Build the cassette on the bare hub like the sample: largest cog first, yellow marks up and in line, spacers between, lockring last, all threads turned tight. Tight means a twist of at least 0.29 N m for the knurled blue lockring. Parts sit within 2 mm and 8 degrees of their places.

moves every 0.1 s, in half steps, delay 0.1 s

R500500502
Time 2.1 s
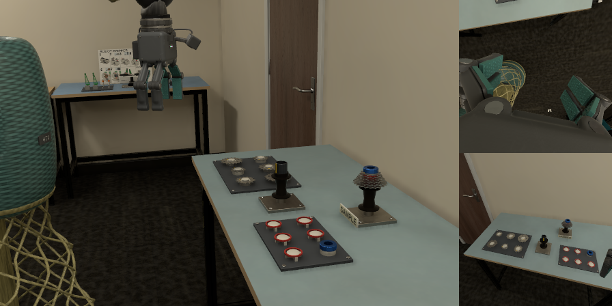C516 R464547508500600499477499403112e353475465

B502500504
B506500513
B510500525
R506502502 B516501538
R504500504 B521501549
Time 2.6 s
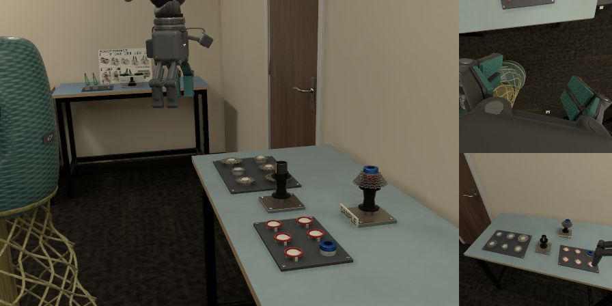C516 R473547515500600499482499402112e361475466

R506500504 B525501557
R502500504 B528502566
R502500504 B530502572
B532502573
B533502575
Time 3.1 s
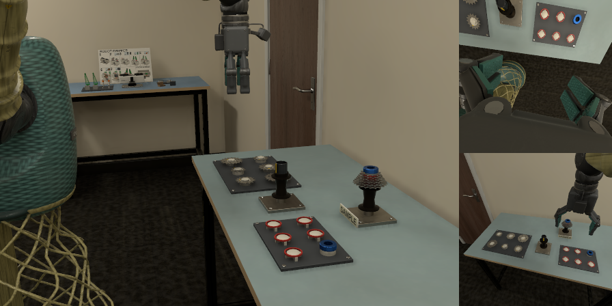C516 R508547555500600499506499400112e408475479

B532502575
B531502572
B528502565
B525502558
B520501547
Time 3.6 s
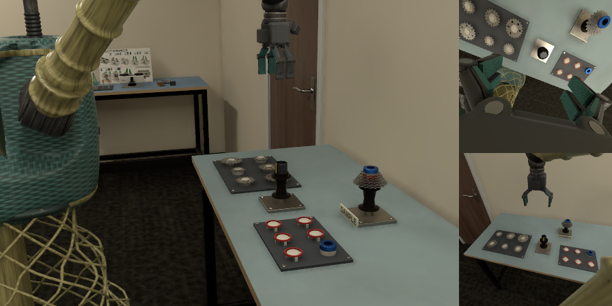C516 R534547606500600499532499405112e459474507

R496498498 B516501535
B511501524
R498498498 B505501511
R498498496
hold
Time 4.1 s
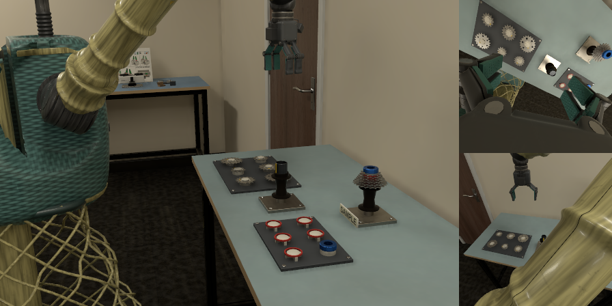C516 R540547626500600499541499409112e478474524

hold
hold
hold
hold
R497506516500496500500 B500500500
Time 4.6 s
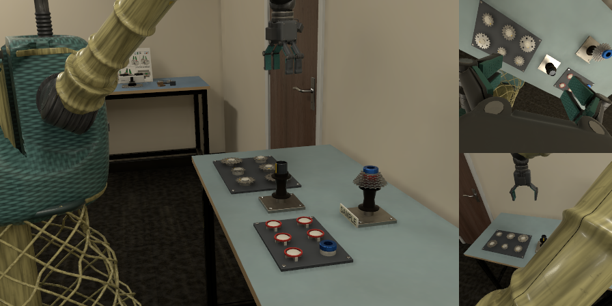C516 R539547625500600499541499409112e478475523

R495520534500492500495
R497548540500490500500
R495574536500488500492e530518524
R494590526500488500500e535526519
R497598518502488500497e535530517
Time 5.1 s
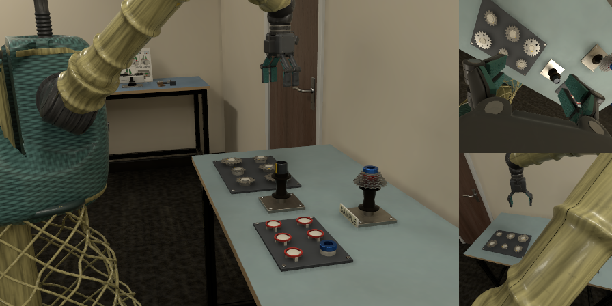C516 R538559634500600499549499413103e482476529

R497602516502488500500e535530515
R497600512502488500500e535532515
R497600510502488500500e535534515
R498602506502488498500e533536517
R498602506500488498500e533538517
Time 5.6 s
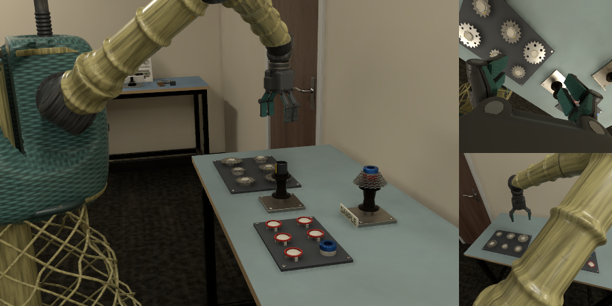C516 R538587637500600500559500419100e492484534

R498602504500488500500e535540521
R500600504502490500500e535538521
R498600502502490500500e533538520
R498594502500488500500e531540520
R498582502500488498500e527538518
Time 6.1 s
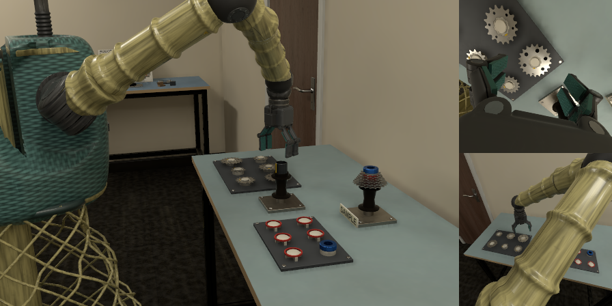C516 R538615638499600500567500426100e502495540

R498562500502490498500
R498540500502492500500
R500518500
hold
hold
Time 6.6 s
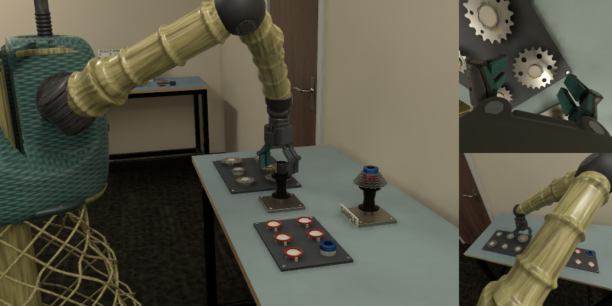C516 R538627638500600500572500431101e506502544

R498498500
hold
hold
R500512504500500500495
R502526506
R502530504
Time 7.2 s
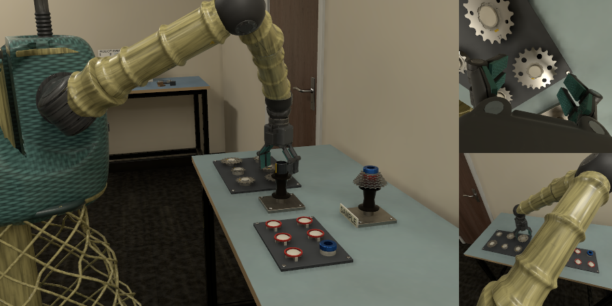C516 R538628638500600500572500431097e507502544

R500522502
R498512500
hold
hold
R500498502500500498481
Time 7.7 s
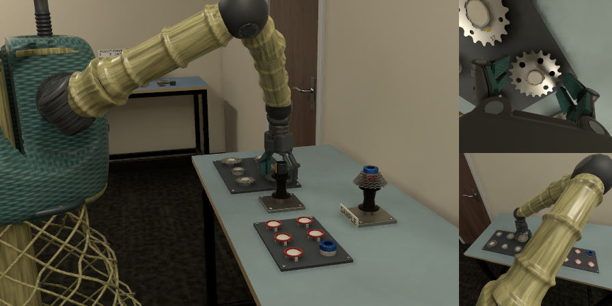C516 R538633639500600500572500431096e508504547

hold
hold
hold
hold
hold
R500480500500504500500e495496490
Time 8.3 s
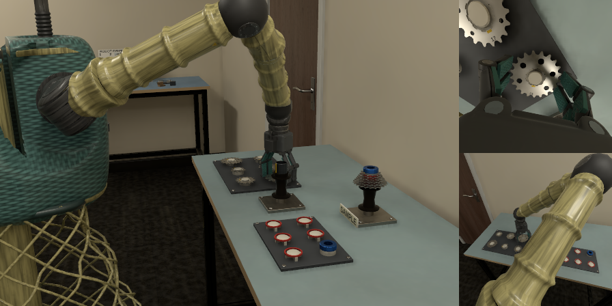C516 R538633639500600500572500431087e508503547

R500456498500510500500e487484483
R499428492500516502500e476468474
R497410482498522500500e467458463
R497408462498526500500
R496414442500528502500
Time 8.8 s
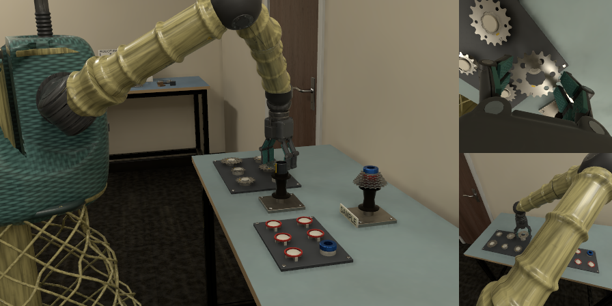C516 R538619637501600500563500423087e503497541

R496430421500528502500e448476416
R495448407498526502500e449488410
R495466401498526502500e449500408
R494478399498526500500e449508410
R494490399498528500500e450514414
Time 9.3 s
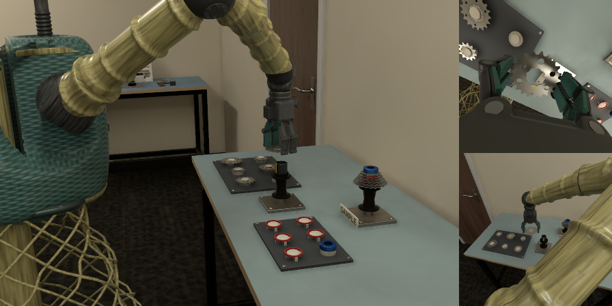C516 R537602615500600501542501409087e489492518

R495500409498526502500e457518427
R497510436498522502500e472516452
R497516462498518500500e484510475
R499512484
R498504496498502500500
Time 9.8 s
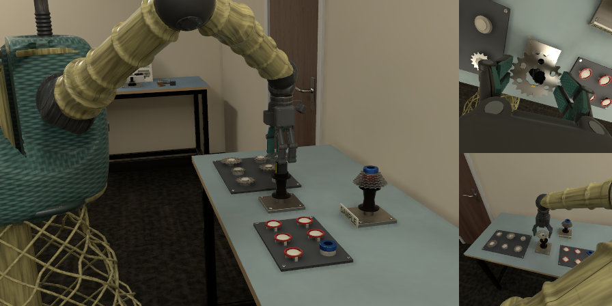C516 R536603595500600501521501402087e479496500

hold
hold
hold
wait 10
R498498500
R498500496
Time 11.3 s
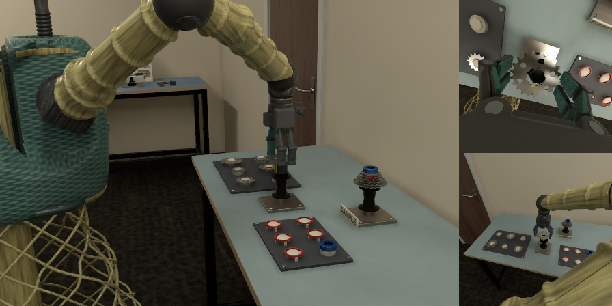C516 R536603594500600500520500402087e479496500

R499502492500498500500
R499504492
R500506496
R500506500
R500502500
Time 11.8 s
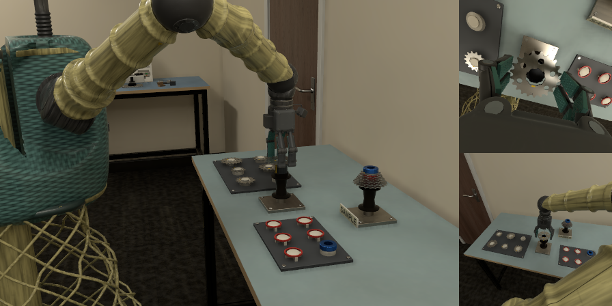C516 R536604592500600500521500402087e478497499

R500500500
R500500502
R498500504
R496500502
hold
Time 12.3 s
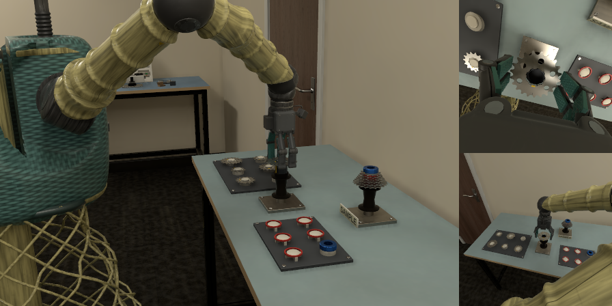C516 R536605592500600500521500402087e479497499

R498500498
R500500498
R502500500
hold
R500500504
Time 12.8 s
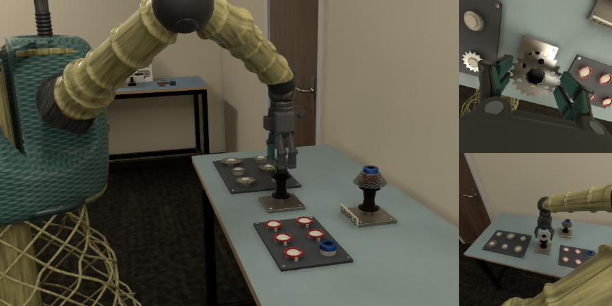C516 R536605592500600500521500402087e478497499

R498500504
hold
R496500500
R498500498
hold
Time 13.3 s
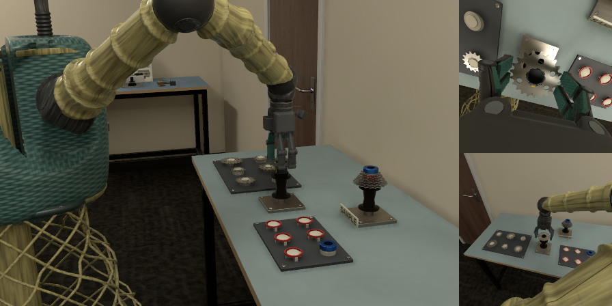C516 R536605592500600500521500402087e479497499

R500500500
R502502500
R500502502
R498504502
R498504500
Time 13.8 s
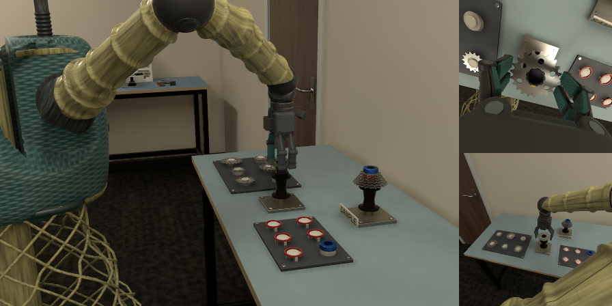C516 R536606592500600500521500402087e479497500

R498504500
R498504500e504508498
R498508500
R498510500
R498508500
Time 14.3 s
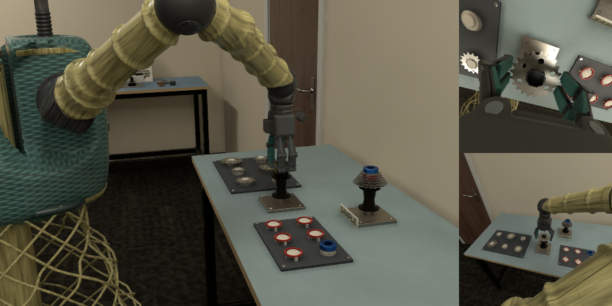C516 R536608592500600500521500402087e479498499

R498508500
R498508500
R498508500
R498510500
R498510500
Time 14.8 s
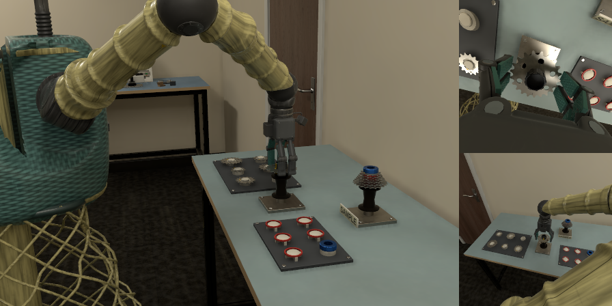C516 R536610592500600500521500402087e480499500

R498508500
R498508500
R498508500
hold
hold
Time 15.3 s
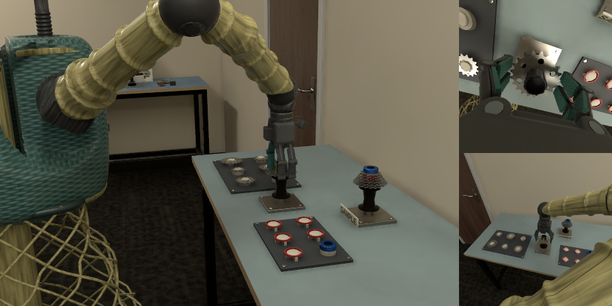C516 R536613592500600500521500402087e481499501

R498500500500500500510
hold
hold
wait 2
R500498502
hold
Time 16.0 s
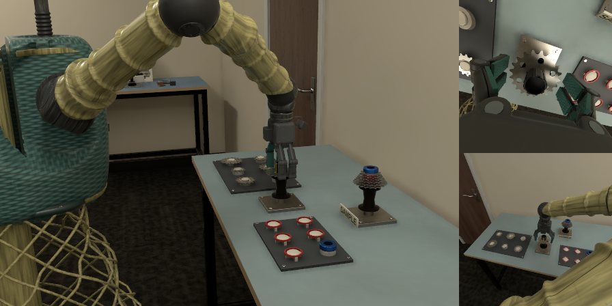C516 R536613592500600500521500402097e481499501

hold
R500478502e492500493
R500458498500500500489e483496485
R506446476e472498472
R514450451500500500477e463508455
R522470425e460528441
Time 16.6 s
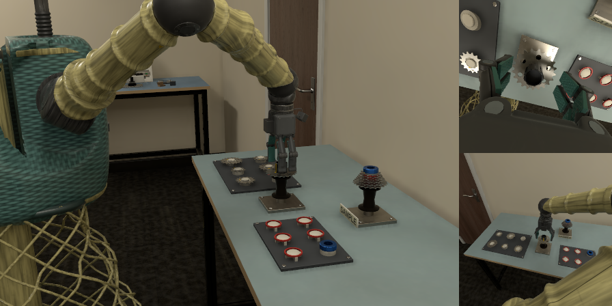C516 R536605590500600500521500402086e478499497

R527494406498498500476e461544437
R532514400e464552439
R529526402e468556443
R525544412e477556454
R522562423e487556465
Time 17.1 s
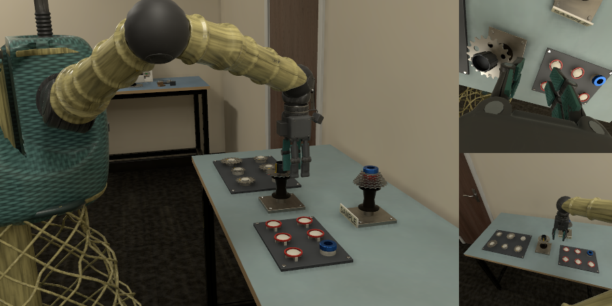C516 R543604566500600501521501402051e467511480

R516576443e498546480
R509578465e505532490
R503564482498500500500e510522499
R500542494e510514501
R498520500
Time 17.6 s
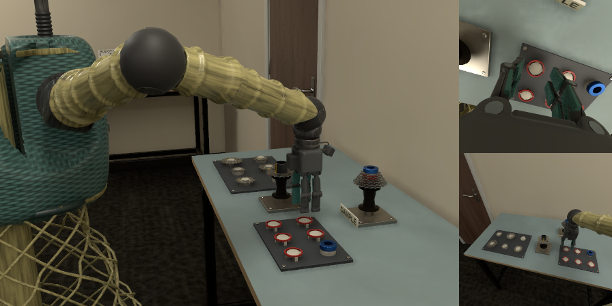C516 R547622552500600500521500402051e466522474

R498506502
hold
hold
hold
R498510502500502500496
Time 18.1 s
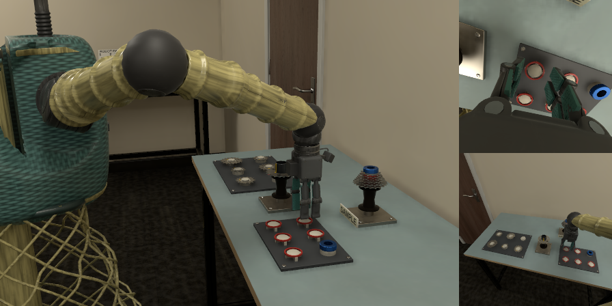C516 R547625552500600500521500402051e467523474

R496522504
R496526502500500500500
R498520500
R498512500e500508498
Re498508496
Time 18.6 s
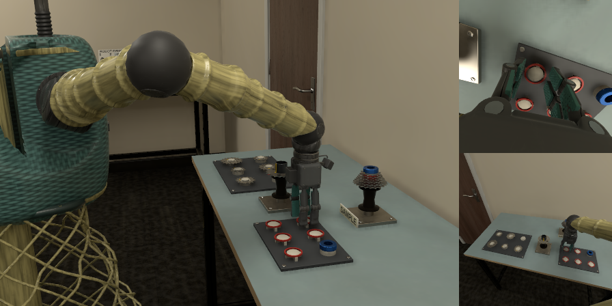C516 R547630552500600500521500402047e468524475

hold
R500496502500500500481
hold
hold
hold
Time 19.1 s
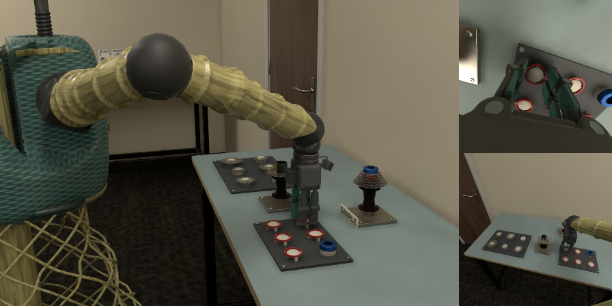C516 R547631552500600500521500402038e468525475

hold
hold
R500480502
R500458502
R497432510e484482495
R493416519e484474499
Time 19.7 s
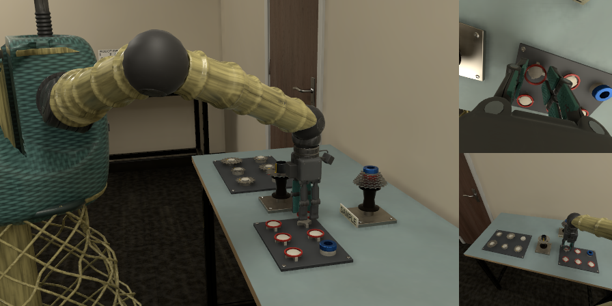C516 R547625552500600500521500402038e467523475

R489412535e491458511
R486416551e502448524
R481428569e513442535
R476444584e523442546
R473464594e530444554
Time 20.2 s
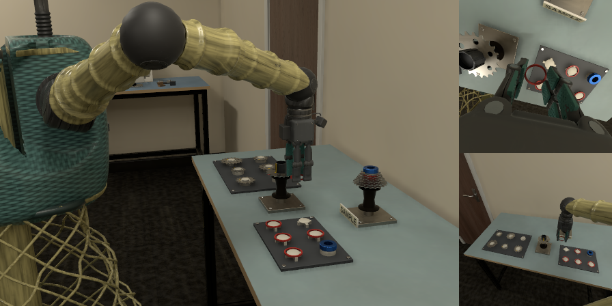C516 R543603565500600500521500402038e466512479

R473478596e534448559
R475490592e534456559
R476500582e532466555
R482510559e525482540
R489514535e518492523
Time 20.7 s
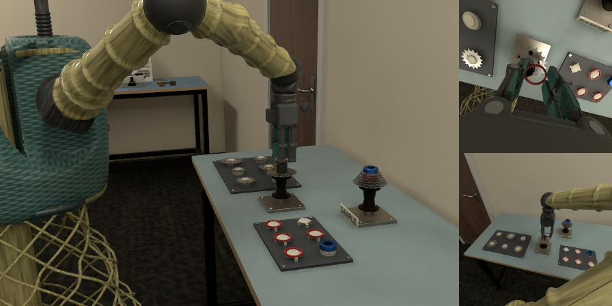C516 R537599589500600499521499402038e475498495

R495512516
hold
hold
hold
hold
hold
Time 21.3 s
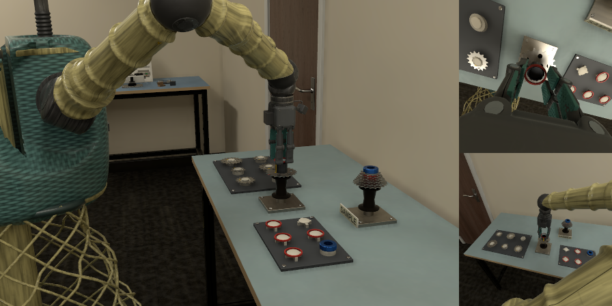C516 R536602592500600500521500402038e478496498

R500502500
R500506500
R500508500
R500506500
R500506500
R498508502
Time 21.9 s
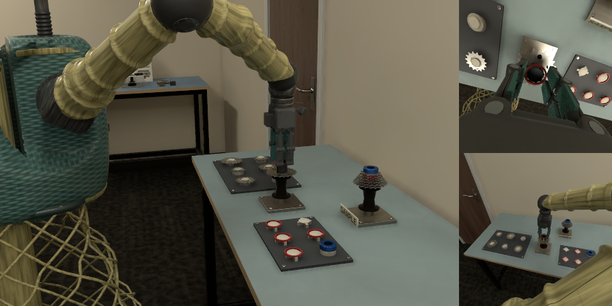C516 R536603592500600500521500402038e478497499

R498512502
R498514500
R500512500
R500510500
R500510502
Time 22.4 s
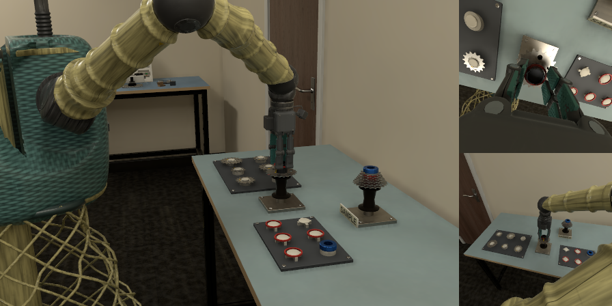C516 R536605592500600500521500402038e479497499

R500508502
R500508500
R500508500e504508498
R500510502e504508498
R500510502e504504500
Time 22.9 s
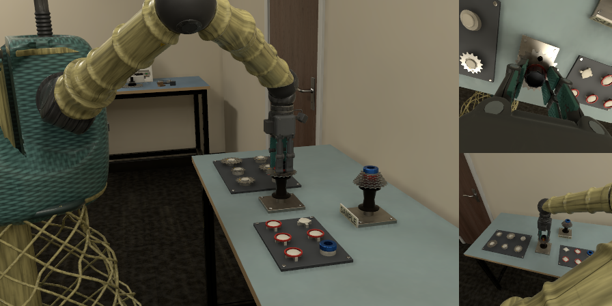C516 R536608592500600500521500402038e480498500

hold
R500502500
hold
hold
R500500502500500500511
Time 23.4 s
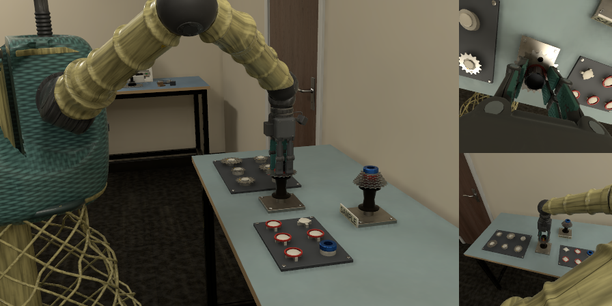C516 R536609592500600500521500402038e480499500

hold
hold
hold
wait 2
R500480500
R498460504500502500506
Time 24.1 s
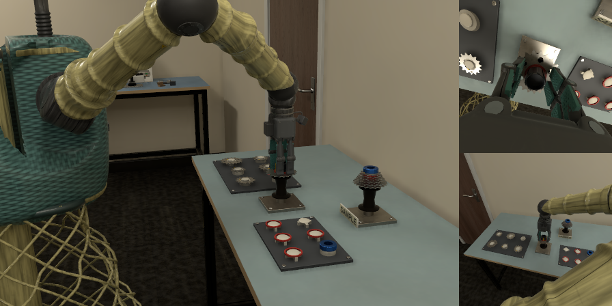C516 R536610592500600500521500402049e480499500

R490450527500506500500e493476514
R480454553498512500512e503464536
R472470578498518500500e515454561
R465486594500522500508e524452580
R463496597500522500500e527454588
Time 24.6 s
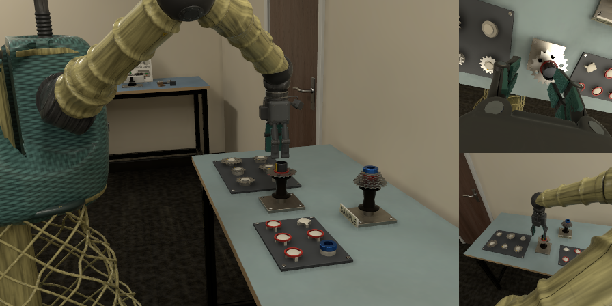C516 R532599602500600500512500401063e480491507

R460500599502522502509e525458592
R460502599502522502500e523462596
R463502597500524500508e521466596
R462504599502524500500e519470600
R462508599502522500504e516474602
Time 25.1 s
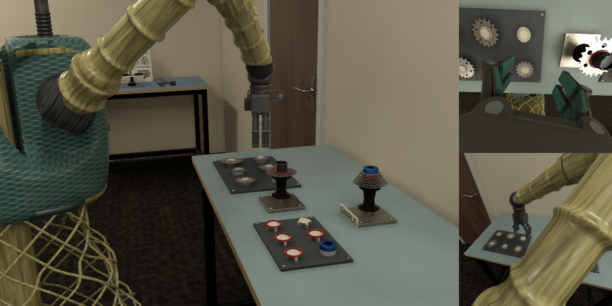C516 R522599629500600499490499400087e487479534

R463510597502522500500e512478603
R463512597502522500500e510482603
R463516597502522500500e508486607
R465520596502522500500e504490609
R467528596502524500500e504496611
